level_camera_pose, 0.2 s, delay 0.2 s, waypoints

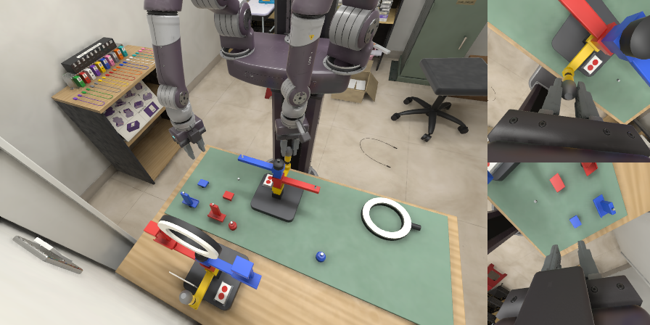R -222 568 515, 0 100 1, -73 1 -69, 33. L 90 603 518, -4 100 -8, -100 -5 -8, 26. Base. Camera 765, -8 78 62, 99 11 0
R445642379500600501427501431033 L523651379496600492400495492026 B500500500

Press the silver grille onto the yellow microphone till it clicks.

R444642379500600500427500431033 L523652380496600492400495492000
